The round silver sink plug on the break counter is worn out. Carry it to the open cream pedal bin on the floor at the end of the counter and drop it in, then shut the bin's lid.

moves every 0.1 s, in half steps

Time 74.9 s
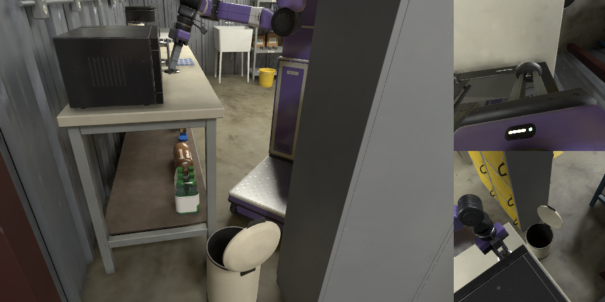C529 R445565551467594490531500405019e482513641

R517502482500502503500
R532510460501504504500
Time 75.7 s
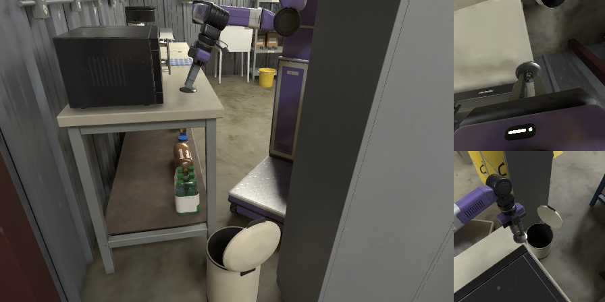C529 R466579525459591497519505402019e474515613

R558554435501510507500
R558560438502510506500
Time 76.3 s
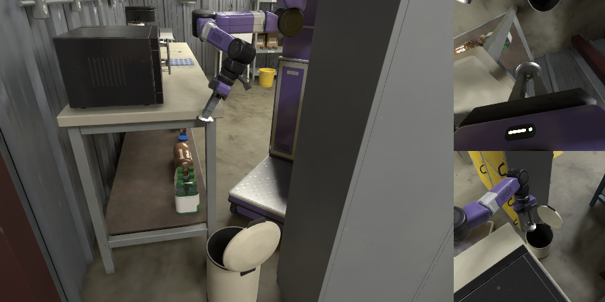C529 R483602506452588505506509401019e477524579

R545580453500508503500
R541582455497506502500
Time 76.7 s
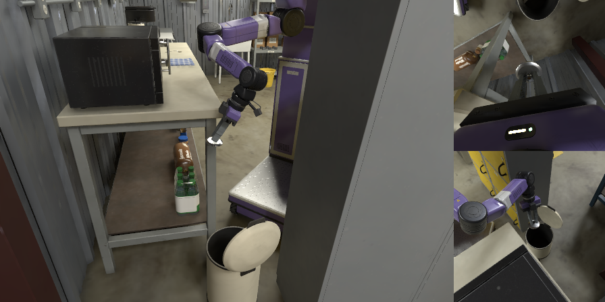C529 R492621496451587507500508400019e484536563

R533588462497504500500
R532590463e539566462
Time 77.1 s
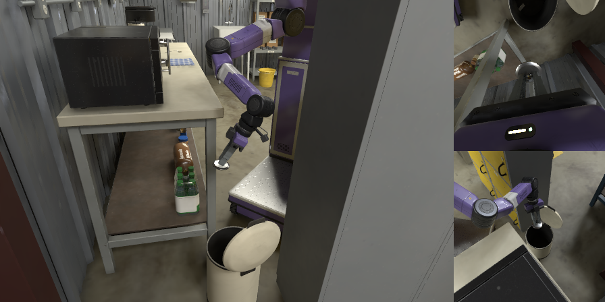C529 R499643487451587507498507400019e493550553

R523596467493500498500
R522596470493500498500
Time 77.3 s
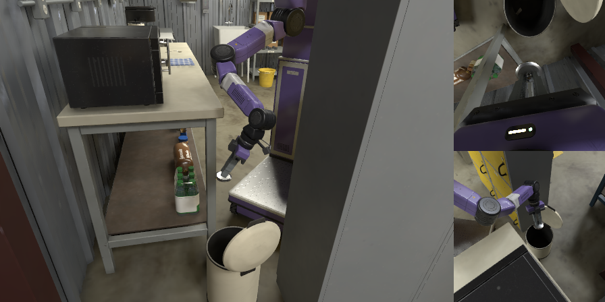C529 R501654484452587506497505400019e498556550

R522596473490500497500
R520598474490498497500
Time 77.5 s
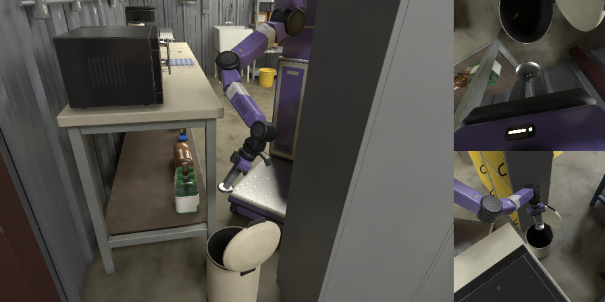C529 R504668480453588503497501400019e507565546

R522600476489498496500e550560489
R521600478489498496500e552562495
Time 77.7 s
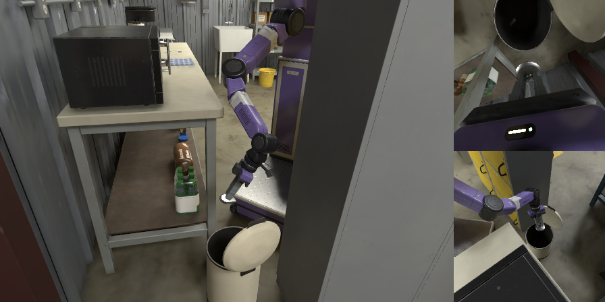C529 R506677478454589500497499400019e510569546

R518600481488498494500
R518598484485498494500
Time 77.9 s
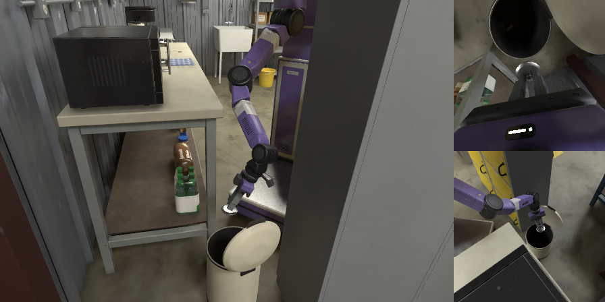C529 R508688476455589497497495400019e516575545

R517596487485498494500
R516592488485496494500
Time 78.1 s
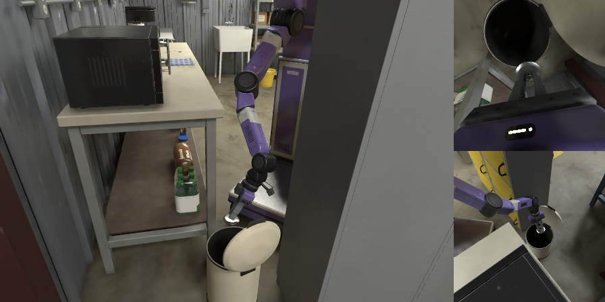C529 R510699475457590492498490401019e523581544

R513574490488496494500
R509552495489498496500
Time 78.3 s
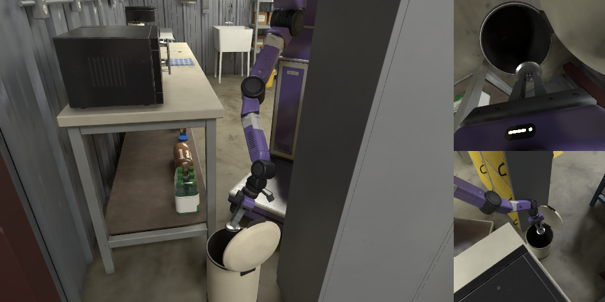C529 R511707474459590488499486401019e530586544

R503526498
hold
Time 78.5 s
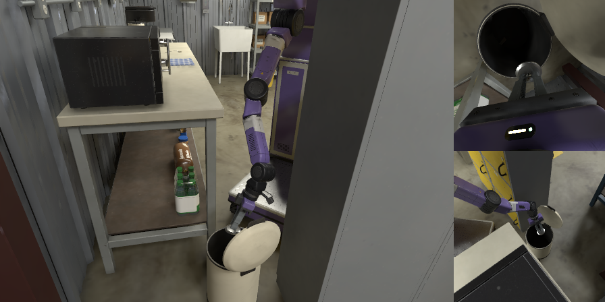C529 R511709474459590486499484401019e533588544

hold
hold
hold
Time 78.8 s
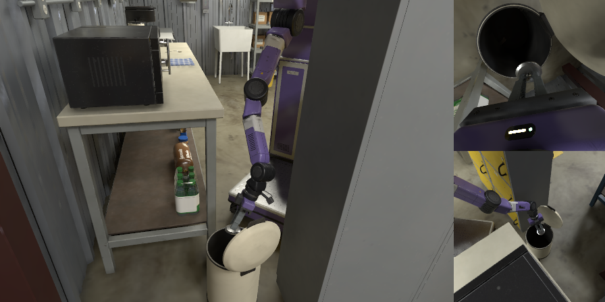C529 R511709474460590486499484401019e533588544

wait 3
R498498501
hold
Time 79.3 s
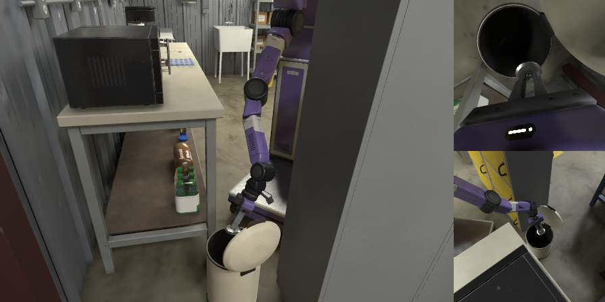C529 R511709474460590486499484401019e533588544

hold
R501496502
R501496502500500500525
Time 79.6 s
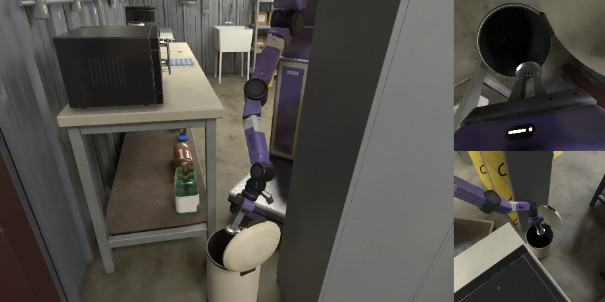C529 R511709474460590486499484401019e533588544

hold
hold
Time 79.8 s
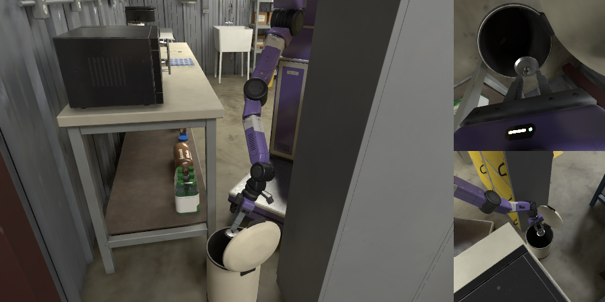C529 R511709474460590486499484401044e533588544

hold
R496486495499500498540
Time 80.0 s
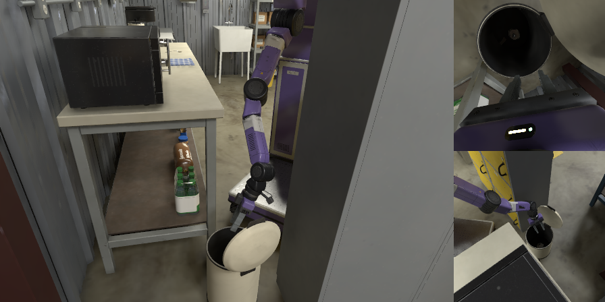C529 R511709474460590486499484401044e533588544

R491464485496500498540
R486440468493502498540
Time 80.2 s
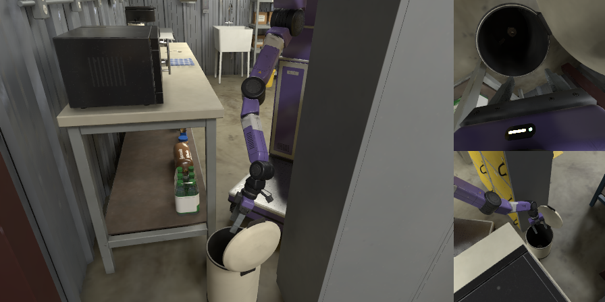C529 R510706473460590485499483402084e529586545

R484422457490502497525
R488412446490502497500
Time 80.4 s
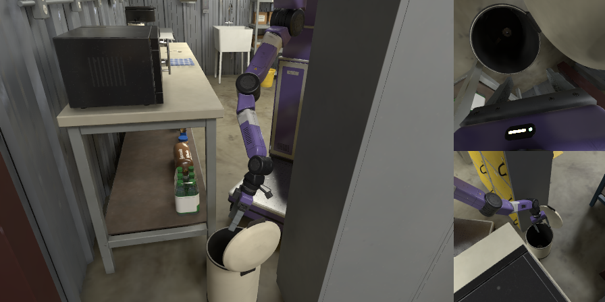C529 R509698468461590482498479402092e523581545

R495412438489500496500
R511422429489500496500
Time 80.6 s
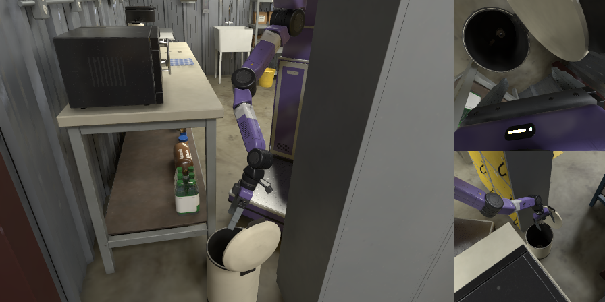C529 R508688461462590478497475403109e519577543

R529436420491498495500
R553460421492496493500
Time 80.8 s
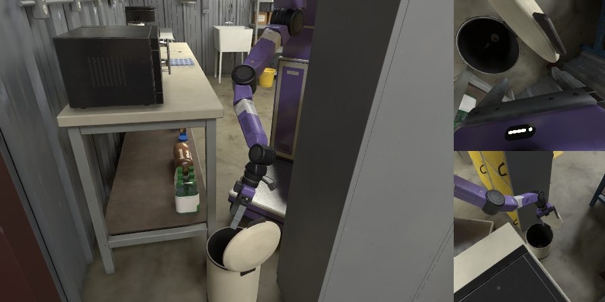C529 R511681452464590475497472404109e521573539

R571488428492496493500
R579516449495496494500
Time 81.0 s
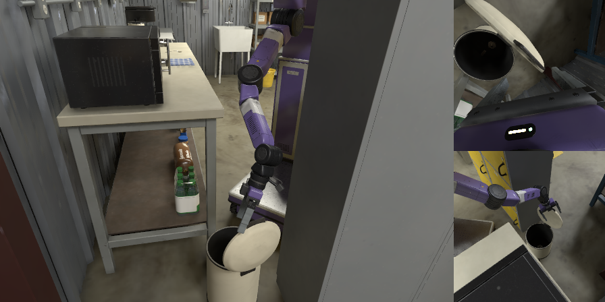C529 R519680444467590472498470405109e528573534

R577542481497496492500
R562550505
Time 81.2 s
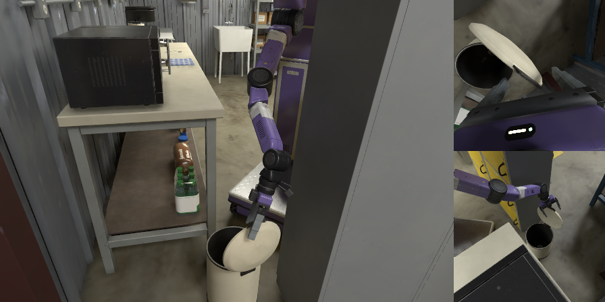C529 R527684441470591471498469405109e537575531

R541540514499498498500
R523524513499498498500
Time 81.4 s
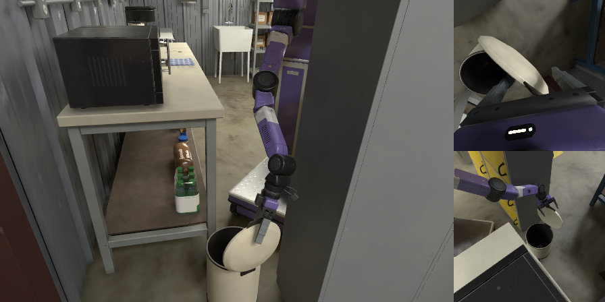C529 R532689442471591471499469405109e541577531

R508508507
hold
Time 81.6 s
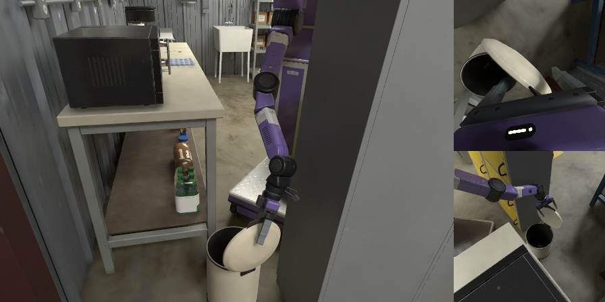C529 R533691443472591470499468405109e541578532

hold
hold
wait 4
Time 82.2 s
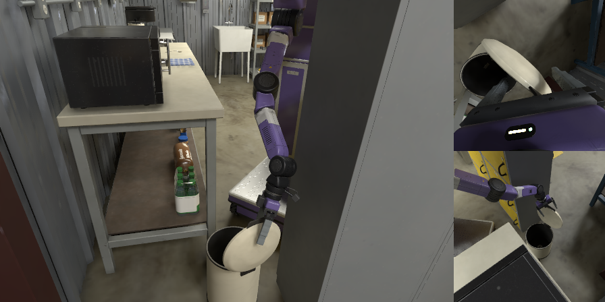C529 R533691443472591470499468405109e541578532

R490492523497506500500
R483488543494512499500e428506541
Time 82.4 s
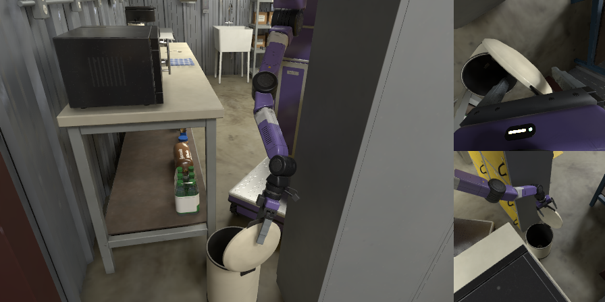C529 R532690446471591470496467406109e533579536

R479488552492514499500
R480490553492514499500
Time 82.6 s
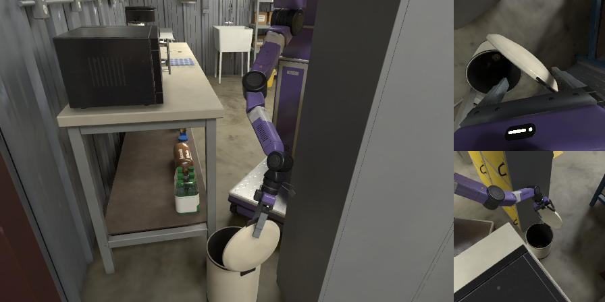C529 R530689451470590468492465407110e529579539

R479494554493516501500
R478500557493516501500
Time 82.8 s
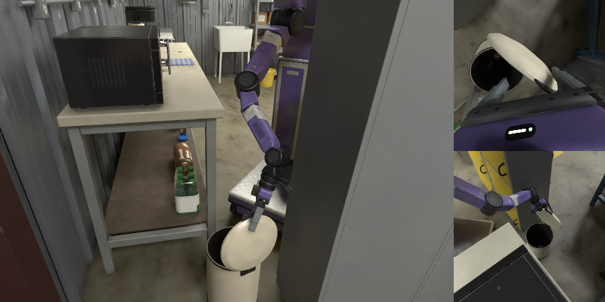C529 R528688456468589468487462409110e523580544

R477504558490516500500
R477508558490516500500e463506541
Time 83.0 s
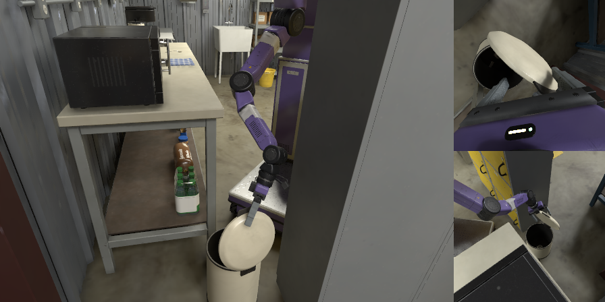C529 R525689463466588466481458411110e518583551

R477516561491518502500e473506536
R474522561492518503500e482518542
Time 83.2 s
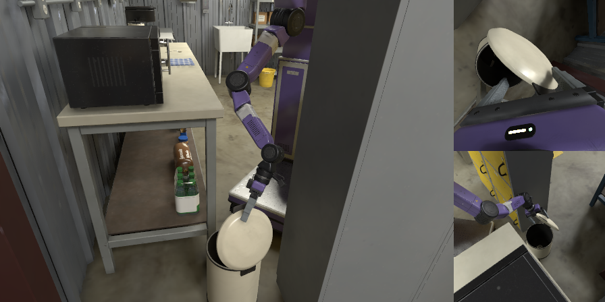C529 R522692471462586465474454415110e514584557

R472530559492518509500e496514524
R472538555494516515500e508494484
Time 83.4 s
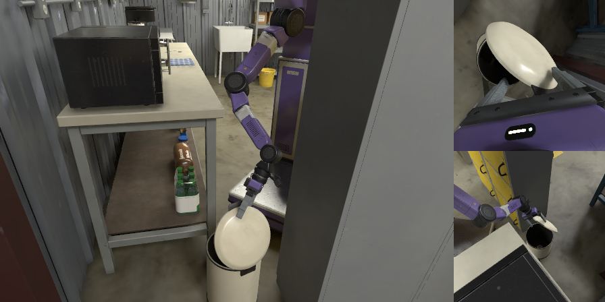C529 R520694476458584465471451418109e514585558

R471550550496510518500e525492463
R467558546499506518500e540506467
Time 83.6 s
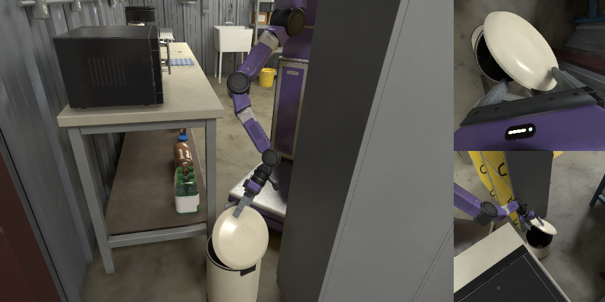C529 R516700482451580465471448420109e516584554

R468556537501506517500e550522476
R474554532501506514500e554532488
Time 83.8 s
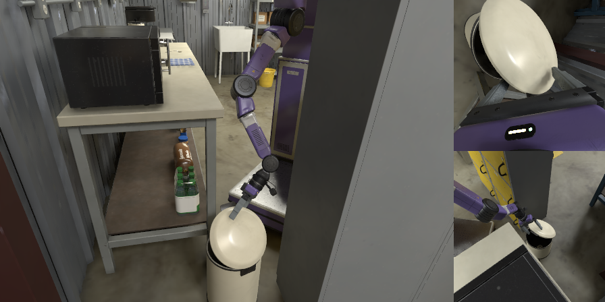C529 R512708487444576467473445421109e525588551

R482550529503506510500e556536500
R488542527503506508500
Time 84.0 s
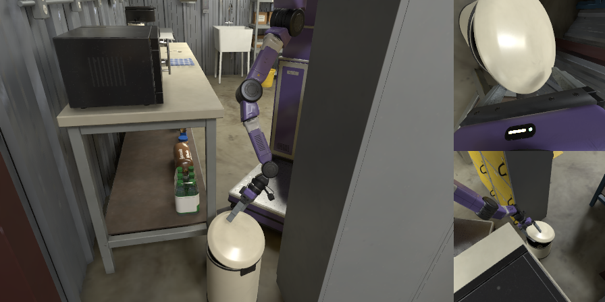C529 R510713489441574468474445421110e528590552

R493532533502510503500
R498522537503514498500
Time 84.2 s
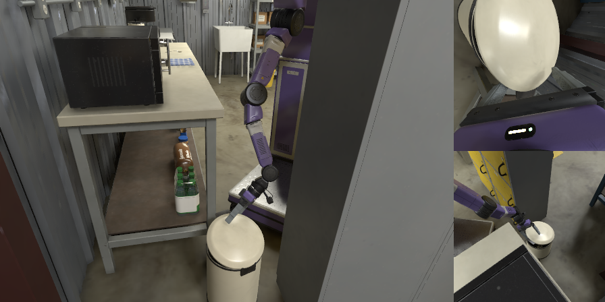C529 R509717492439574471472445421110e532594553

R505502539505516494500
R511482544507516489500
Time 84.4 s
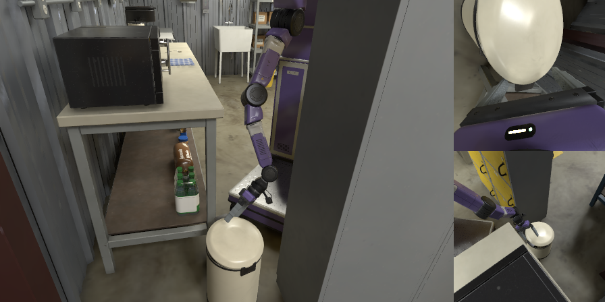C529 R510718497439576476466447422109e531594554

R517456548509518485500
R518436547512516486500
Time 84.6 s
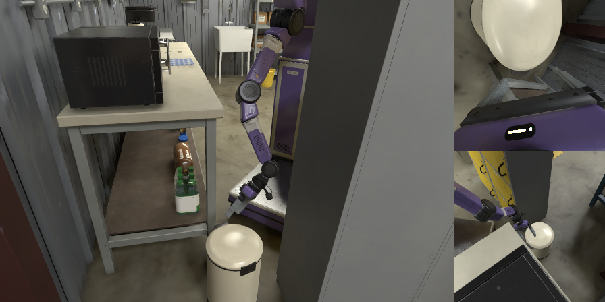C529 R512714502442579482458452423109e523590555

R517434535513510490500
R516446521511506494500
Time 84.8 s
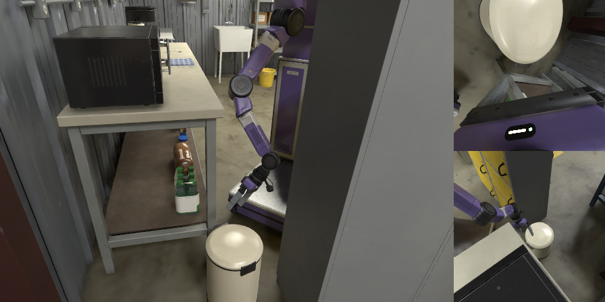C529 R514707506445582488453457423109e516585556

R509468508
hold
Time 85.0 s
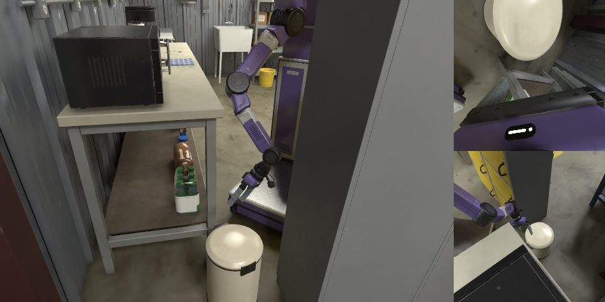C529 R515703507445583490452459422109e513583556

hold
hold
R501496502
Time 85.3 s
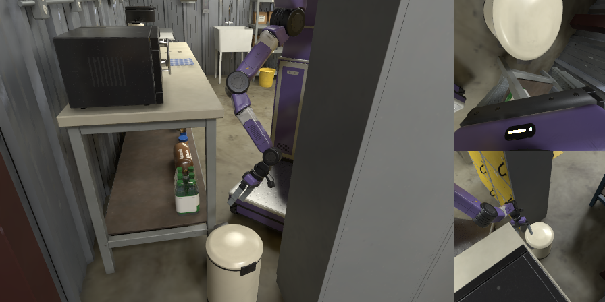C529 R515703507445583491452459422109e514583556

hold
hold
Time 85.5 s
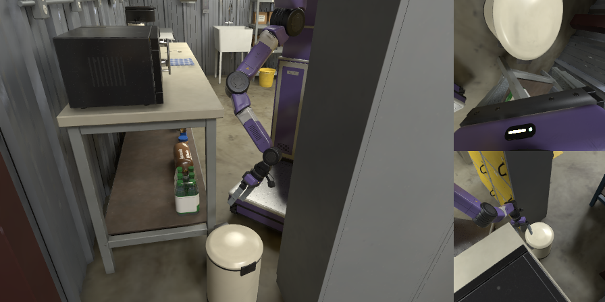C529 R515703507445583491452460422109e513583556

R500498500
hold
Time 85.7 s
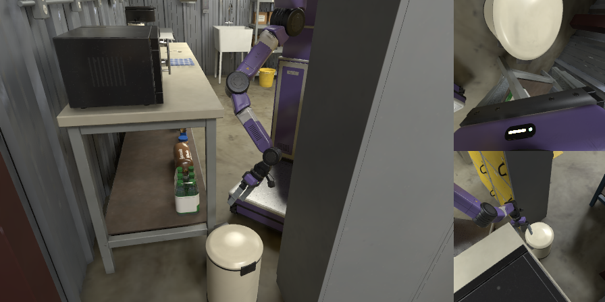C529 R515703507445583491452459422109e513583556

hold
hold
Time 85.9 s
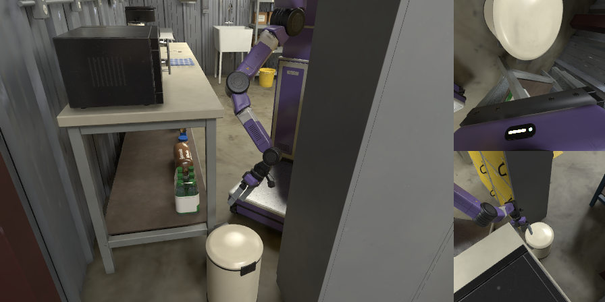C529 R515703507445583491452459422109e513583556

hold
hold
